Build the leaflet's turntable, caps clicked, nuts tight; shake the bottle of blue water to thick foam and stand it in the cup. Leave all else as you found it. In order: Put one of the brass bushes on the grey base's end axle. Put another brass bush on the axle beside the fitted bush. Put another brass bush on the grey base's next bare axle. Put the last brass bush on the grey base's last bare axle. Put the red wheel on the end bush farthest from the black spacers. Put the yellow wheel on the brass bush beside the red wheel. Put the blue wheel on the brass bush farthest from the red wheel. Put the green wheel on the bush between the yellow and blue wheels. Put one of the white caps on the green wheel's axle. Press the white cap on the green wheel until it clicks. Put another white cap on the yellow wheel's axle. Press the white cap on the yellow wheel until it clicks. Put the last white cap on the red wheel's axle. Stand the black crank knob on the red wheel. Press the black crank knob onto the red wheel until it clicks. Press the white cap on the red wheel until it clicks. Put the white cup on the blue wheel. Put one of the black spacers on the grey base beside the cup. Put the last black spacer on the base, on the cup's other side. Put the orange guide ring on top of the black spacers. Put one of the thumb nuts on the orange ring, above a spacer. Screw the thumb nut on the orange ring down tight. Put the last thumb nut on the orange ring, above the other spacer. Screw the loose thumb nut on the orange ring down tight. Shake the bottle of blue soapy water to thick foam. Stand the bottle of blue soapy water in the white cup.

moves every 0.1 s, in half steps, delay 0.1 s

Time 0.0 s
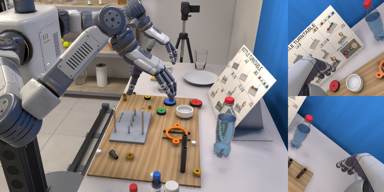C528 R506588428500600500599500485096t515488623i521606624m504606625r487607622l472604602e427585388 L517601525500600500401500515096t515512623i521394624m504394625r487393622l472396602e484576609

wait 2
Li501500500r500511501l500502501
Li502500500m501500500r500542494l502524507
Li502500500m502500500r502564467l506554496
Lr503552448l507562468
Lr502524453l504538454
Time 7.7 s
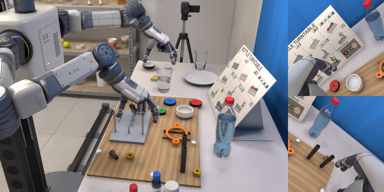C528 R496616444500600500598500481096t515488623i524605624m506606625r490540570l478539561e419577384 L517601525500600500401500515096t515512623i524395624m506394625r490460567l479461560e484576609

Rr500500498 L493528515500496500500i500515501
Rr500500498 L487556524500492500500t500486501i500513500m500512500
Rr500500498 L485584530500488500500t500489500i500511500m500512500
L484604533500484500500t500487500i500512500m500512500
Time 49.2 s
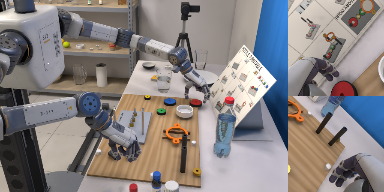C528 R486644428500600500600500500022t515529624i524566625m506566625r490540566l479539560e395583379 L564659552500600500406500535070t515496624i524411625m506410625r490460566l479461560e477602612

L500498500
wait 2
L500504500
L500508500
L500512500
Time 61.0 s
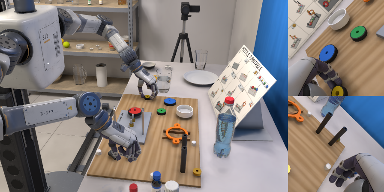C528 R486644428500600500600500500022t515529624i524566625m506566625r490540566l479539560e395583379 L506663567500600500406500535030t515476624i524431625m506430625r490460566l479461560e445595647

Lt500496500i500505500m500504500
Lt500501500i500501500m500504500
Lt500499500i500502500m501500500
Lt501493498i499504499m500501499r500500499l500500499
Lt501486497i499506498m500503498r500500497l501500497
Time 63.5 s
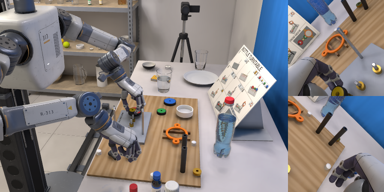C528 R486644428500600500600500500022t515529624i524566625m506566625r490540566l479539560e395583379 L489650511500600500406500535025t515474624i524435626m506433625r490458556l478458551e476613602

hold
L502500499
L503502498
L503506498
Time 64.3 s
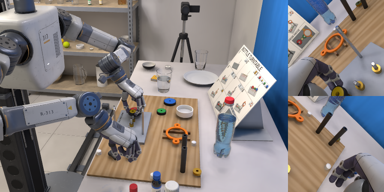C528 R486644428500600500600500500022t515529624i524566625m506566625r490540566l479539560e395583379 L490652511500600500406500535025t515474624i524435626m506433625r490458556l478458551e476614602

L500510500
L500512500
L500512500
L500510500
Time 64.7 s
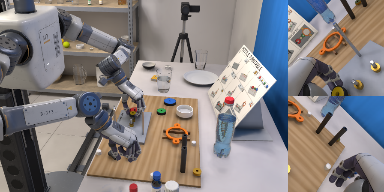C528 R486644428500600500600500500022t515529624i524566625m506566625r490540566l479539560e395583379 L490654511500600500406500535025t515474624i524435626m506433625r490458556l478458551e475615602

L500510500
L500510500
L500510500
L500510500
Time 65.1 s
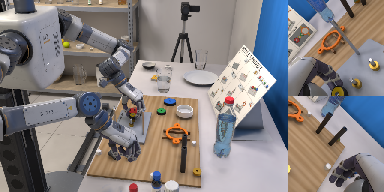C528 R486644428500600500600500500022t515529624i524566625m506566625r490540566l479539560e395583379 L490656511500600500406500535025t515474624i524435626m506433625r490458556l478458551e475616602

L500510500
L500508500
hold
hold
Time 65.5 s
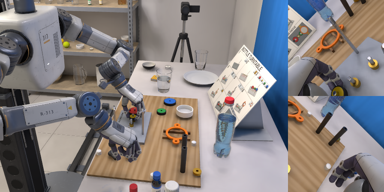C528 R486644428500600500600500500022t515529624i524566625m506566625r490540566l479539560e395583379 L490657511500600500406500535025t515474624i524435626m506433625r490458556l478458551e474617603

Lt501490498i499506499m500504499r500499500
L500500500t500496499i500502499m500501499
L500498500t500501500i500499500m500499500r500501500
L501494502t500503500i500497500m500497500r500501500
L502474503t500505500i500495500m500495500e510482500
L507454507t500517499i500481499m500483500r500501504l500501504
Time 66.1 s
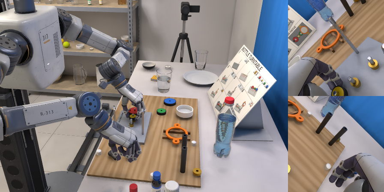C528 R486644428500600500600500500022t515529624i524566625m506566625r490540566l479539560e395583379 L490657511500600500406500535028t515476624i524433626m506432625r490458556l478458551e474617603

L526448526t500520500i500478500m500480501l500501503
L546458548502500499500t500515500i500483500m500485500r500501507l501502506
L570480571503500498500m500493500l500500503
L581504583504500499500i500499500r500500504l500500503
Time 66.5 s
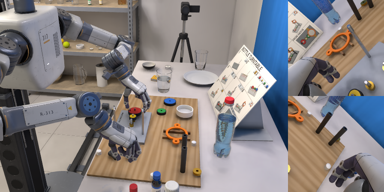C528 R486644428500600500600500500022t515529624i524566625m506566625r490540566l479539560e395583379 L495648516500600500406500535067t515494624i524412626m506412625r490459561l478460554e475610608

L587518588504500499500l500500502e470468575
L588522590503500498500r500500502e470468568
L582522584503500498500
L574522577l500500501
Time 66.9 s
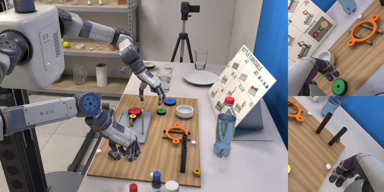C528 R486644428500600500600500500022t515529624i524566625m506566625r490540566l479539560e395583379 L512650533501600503406500535070t515496624i524411626m506411625r490459565l478460558e470604622

L569520569503500498500
L558520562
L549518551l501501501
L540518543502500499500
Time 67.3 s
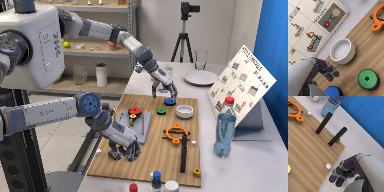C528 R486644428500600500600500500022t515529624i524566625m506566625r490540566l479539560e395583379 L526654548502600505406500535070t515496624i524411626m506411625r490460566l478460559e466601629

L528518529
L519518521
L510512510
hold
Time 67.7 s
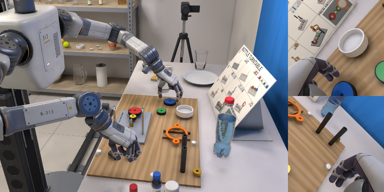C528 R486644428500600500600500500022t515529624i524566625m506566625r490540566l479539560e395583379 L533658555502600506406500535070t515496624i524411626m506411625r490460566l479461560e464601631

hold
hold
L502502499
L502506499
L500510500
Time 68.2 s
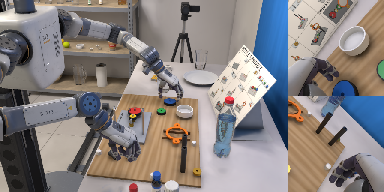C528 R486644428500600500600500500022t515529624i524566625m506566625r490540566l479539560e395583379 L533659555502600506406500535070t515496624i524411626m506411625r490460566l479461560e464601631

L500510500
L500512500
L500512500
L498512501
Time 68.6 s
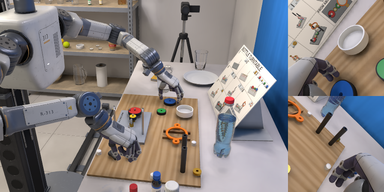C528 R486644428500600500600500500022t515529624i524566625m506566625r490540566l479539560e395583379 L533661555502600506406500535070t515496624i524411626m506411625r490460566l479461560e464602630

L500510500
L500508500
hold
hold
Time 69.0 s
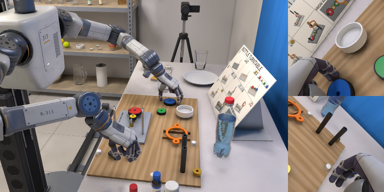C528 R486644428500600500600500500022t515529624i524566625m506566625r490540566l479539560e395583379 L533663555502600506406500535070t515496624i524411626m506411625r490460566l479461560e464603630

hold
Lt500495500i500504500m500505500
L500500500
Lt500495500m500505500
Lt500495500i500504500m500505500
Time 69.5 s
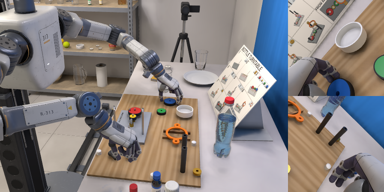C528 R486644428500600500600500500022t515529624i524566625m506566625r490540566l479539560e395583379 L533663555502600506406500535062t515492624i524414626m506415625r490460566l479461560e464603630

Lt500495500m500505500
Li500504500m500505500
Lt500501500i500505500m500499500
Lm500499500
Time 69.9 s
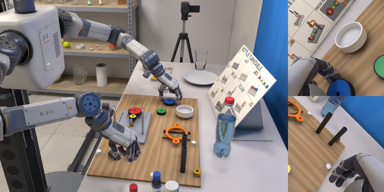C528 R486644428500600500600500500022t515529624i524566625m506566625r490540566l479539560e395583379 L533663555502600506406500535056t515489624i524418626m506418625r490460566l479461560e464603630

Li500501500
Lt500493500i499501500m500504500l500500499
Lt501487499i499504499m500507499r500500497l500500498
Lt501483498i499507499m500508498l500500497
L496488498r500500497l501500497e504486502
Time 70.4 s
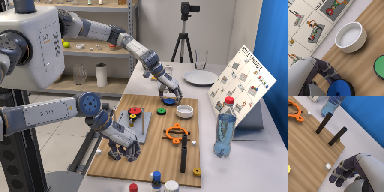C528 R486644428500600500600500500022t515529624i524566625m506566625r490540566l479539560e395583379 L533663555502600506406500535054t515488624i524419625m506419625r490460564l479461558e464603630

L491466494i499508499m500508498r500500497e505480504
L474448481502504499500l501499497
L447444464500510500500r500500497
L423446447500516500500
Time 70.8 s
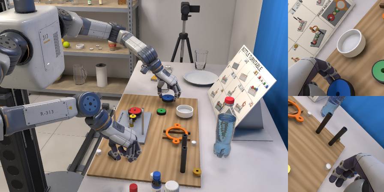C528 R486644428500600500600500500022t515529624i524566625m506566625r490540566l479539560e395583379 L529656553503600507407500537053t515488624i524420625m506419625r491460561l479461555e464600631

L408450436501518502500m500508499r499500497l500500498
L402450427501520502500
L403448419498522501500
L411448413500522500500r500499498l500499499e539498455
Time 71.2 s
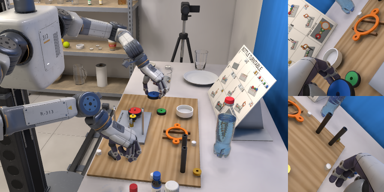C528 R486644428500600500600500500022t515529624i524566625m506566625r490540566l479539560e395583379 L511645539504600506413500549053t515488624i524420625m506419625r490460558l479460553e466599630

L423448405501522502500e553496433
L435446399501520502500e560494416
L445446392498520501500r500498499l500499499e560492398
L455446385498520501500
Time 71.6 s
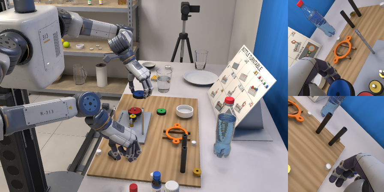C528 R486644428500600500600500500022t515529624i524566625m506566625r490540566l479539560e395583379 L496634519504600506421500561053t515488624i524420625m506420625r490459557l479459552e475599617

L463448382500522500500
L469470387500520500500
L473512399498518501500
L481552428498512501500e503526439
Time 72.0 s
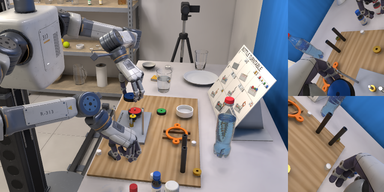C528 R486644428500600500600500500022t515529624i524566625m506566625r490540566l479539560e395583379 L488627496505600505431500572053t515488624i524420625m506420625r490458556l478458551e486597594

L489576461e491536474
L496582488500502500500
L499574498
L501560502
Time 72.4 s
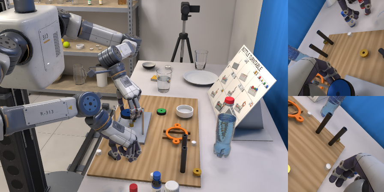C528 R486644428500600500600500500022t515529624i524566625m506566625r490540566l479539560e395583379 L486641488505600505434499575053t515488624i524420625m506420625r490457556l478458551e485603586

L500546500
L501528502t500485499i500507500
L500512503
hold
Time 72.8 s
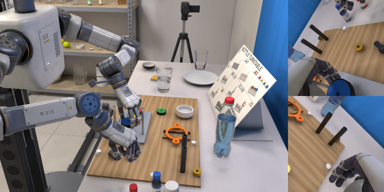C528 R486644428500600500600500500022t515529624i524566625m506566625r490540566l479539560e395583379 L486649488505600505434500575053t515488624i524420625m506419625r490457556l478458551e483608587

hold
hold
L502500499
L500502497
L502504496
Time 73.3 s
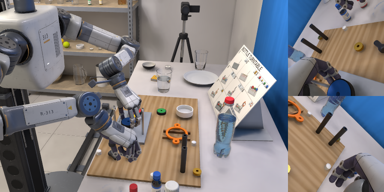C528 R486644428500600500600500500022t515529624i524566625m506566625r490540566l479539560e395583379 L486650489505600505434500575053t515488624i524420626m506419625r490457556l478458551e483609587

L500508497
L502508499
L500510500
L500510500
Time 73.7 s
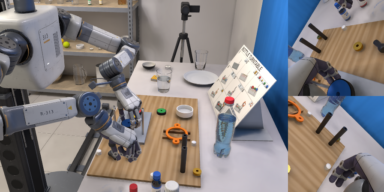C528 R486644428500600500600500500022t515529624i524566625m506566625r490540566l479539560e395583379 L487651488505600505434500575053t515488624i524420626m506419625r490457556l478458551e482609587

L500510500
L500510500
L500510500
L500510500
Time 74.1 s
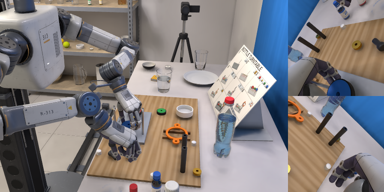C528 R486644428500600500600500500022t515529624i524566625m506566625r490540566l479539560e395583379 L486653488505600505434500575053t515488625i524420626m506420625r490457556l478458551e482610587

L500510500
L500510500
L500510500
L500510500
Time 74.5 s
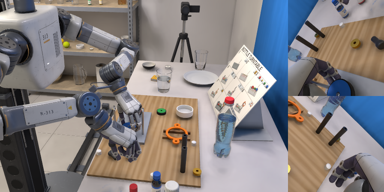C528 R486644428500600500600500500022t515529624i524566625m506566625r490540566l479539560e395583379 L486655488505600505434500575053t515488625i524420626m506420625r490457556l478458551e481611587

L500510500
L500510500
Lt502484498i499507499
hold
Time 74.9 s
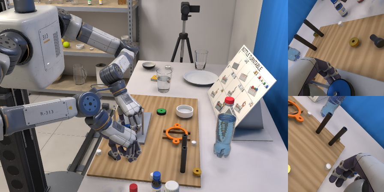C528 R486644428500600500600500500022t515529624i524566625m506566625r490540566l479539560e395583379 L486657488505600504434500575053t514488625i524420626m506420625r490457556l478458551e481612587

hold
Lt501492500i499504500m500504500
L500500500t499500500i500500501m500501500
L500498500t499502500i500498500m500498500
L500494500t499504500i500496500m500496500e506490498
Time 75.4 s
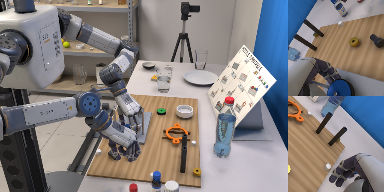C528 R486644428500600500600500500022t515529624i524566625m506566625r490540566l479539560e395583379 L486657488505600505434500575054t515489625i524420626m506419626r490457556l478458551e481612587

L500472500t500506500i500492500m500493500r500501502l500501501
L500448500t500505500i500494500m500495500r500503503l501503503
L500420500t501502500r500502506l501502505
L500402500r500501504
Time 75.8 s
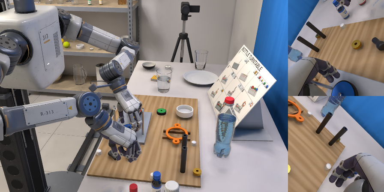C528 R486644428500600500600500500022t515529624i524566625m506566625r490540566l479539560e395583379 L487652488505600504434500575067t514494625i524413626m506413626r490459558l478460552e482609587

L503386500t500499500r500500503l500500502e526438489
L507384507t500499500i499501500r500500502l500500502
L528410536498498501500r500500502
L551458565r500500502
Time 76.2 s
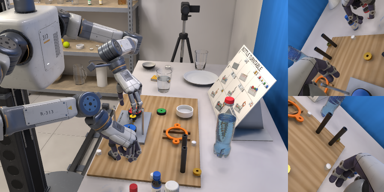C528 R486644428500600500600500500022t515529624i524566625m506566625r490540566l479539560e395583379 L487630489505600504434500575067t515494625i524412626m506412626r490460562l479461556e487598585

L566514583498496504500r500500502l500500502
L569554586498496504500r500500502
L567576585498496504500
L566578583498496501500r500500501l501500501e455520588
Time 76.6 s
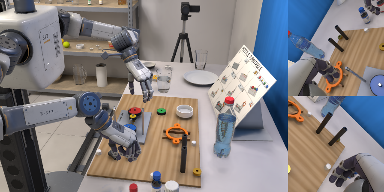C528 R486644428500600500600500500022t515529624i524566625m506566625r490540566l479539560e395583379 L499629503503600503432500573066t515494625i523413626m506412626r490460565l478461559e483598602

L564574580498496501500e457514575
L559570576497496502500e459512563
L553564568e466510549
L546556558498498501500
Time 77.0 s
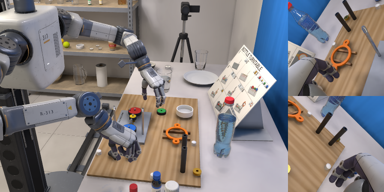C528 R486644428500600500600500500022t515529624i524566625m506566625r490540566l479539560e395583379 L512645520501600501430500572066t515494625i523413626m506412626r490460566l479461559e474601617

L538548547498496501500
L529542538
L521536527
L514528517
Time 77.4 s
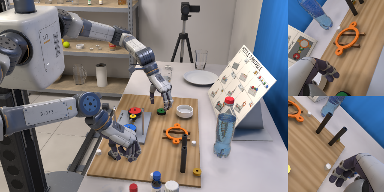C528 R486644428500600500600500500022t515529624i524566625m506566625r490540566l479539560e395583379 L520655530500600500429500570066t515494625i523413626m506412626r490460566l479461559e470603623

L506516508
L502506503
hold
hold
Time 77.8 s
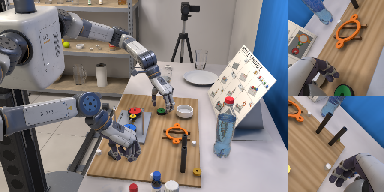C528 R486644428500600500600500500022t515529624i524566625m506566625r490540566l479539560e395583379 L522659532500600500429500570066t515494625i523413626m506412626r490460566l479461559e468604624

L500502500t500496500i500503500m500505500
L500506500
L500510500t500496500m500505500
L500510500t500496500i500503500m500503500
L500510500
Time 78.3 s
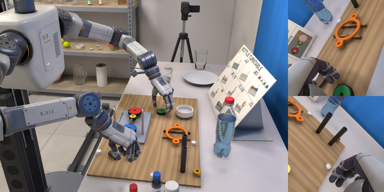C528 R486644428500600500600500500022t515529624i524566625m506566625r490540566l479539560e395583379 L522660532500600500429500570059t515491625i523416626m506417626r490460566l479461559e468604624

L500510500i500500499m500502500
L500512500t500493499i500503499m500504499r500500498l500500498
L498512501t500498500i500501500m500501500r499500500l499500500
L498510501t500501500m500499500r500500501l500500501
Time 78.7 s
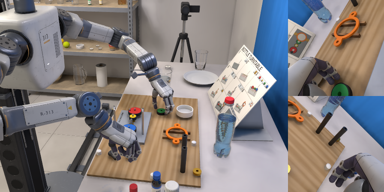C528 R486644428500600500600500500022t515529624i524566625m506566625r490540566l479539560e395583379 L522662532500600500429500570053t515487624i523418625m506420625r490460565l479461559e468605624

L500504500l500500501
hold
hold
hold
R512490516t500497500i500502500m500502500 Lt500495500i500505500m500505500
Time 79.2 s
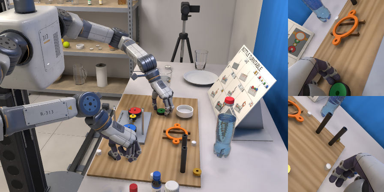C528 R486644428500600500600500500022t515529624i524566625m506566625r490540566l479539560e395583379 L521663532500600500429500570053t515487624i523419626m506419625r490460566l479461560e468606624

R527484538
R542488563502498499500e571530513 Lt500495500i500505500m500505500
R554500579e592538523 Lt500496500i500506500m500505500
R565506591500496500500 Lt500496500i500506500m500505500
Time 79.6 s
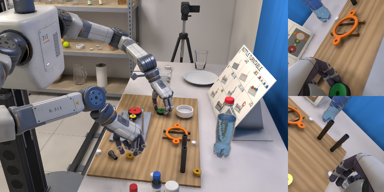C528 R490642435500600500600500500027t515526624i524567625m506568625r490540566l479539560e402587380 L521663532500600500429500570044t515483624i523423626m506424625r490460566l479461559e468606624

R575512599 Lt500496500i500506500m500505500
R586514596500496500500 Lt500499500i500501500m500501500
R595514589 Lt500493499i500503499m500502499r500500499l500500499
R605514572499498498500 Lt501487497i500505498m500504498r500500497l501500497
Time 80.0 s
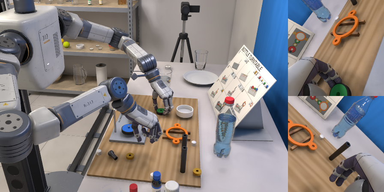C528 R505644454499600500600501502027t515526624i524568625m506568625r490540566l479539560e426597390 L521663532500600500429500570039t515482625i524428626m506428626r490460566l479461559e468606624

R612516561499496498500e595514575 Lt501484497i499507498m500506498
R614516547 Lt501486497r500500497
R609514533 L499496498t501486498i499509499m500508498r500500497l501500497
R599518525502498499500 L495478496
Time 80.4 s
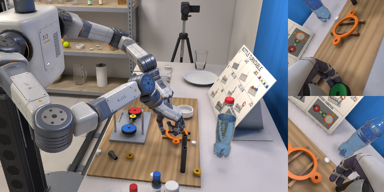C528 R527647467499600500600501505027t515526624i524568625m506568625r490540566l479539560e445601405 L522663532500600500429500570037t515480624i524428625m506427625r491460563l479461557e468606624

R584524519 L489458491500498500500r500500497
R565532513500498497500 L470450472500486500500t501485497i499508498r500500497l500500498
R547536508 L449454453500474500500
R530538504 L428456433500466500500e525516453
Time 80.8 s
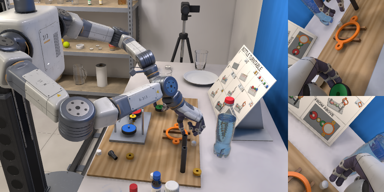C528 R545652472499600500600501506027t515526624i524568625m506568625r490540566l479539560e456602418 L519657530500600500426500567037t515481625i524429626m507428625r491460560l480461554e469605623

R514534500 L421458426500462500500i499507499r499499498l500499499
R504520499 L420462425500460500500
L424466431500462500500
L432474438501466502500r500499499l500499499
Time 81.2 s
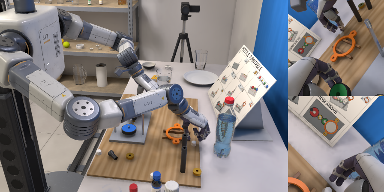C528 R549658473500600500600500506027t515526624i524568625m506568625r490540566l479539560e457605422 L504648516500600500412500547037t515480624i524428626m507428625r490460558l479460552e474609611

L442486446501472502500
L450502454501480502500
L459516463500488500500r500499499l500499499e504518443
L475526479500494500500
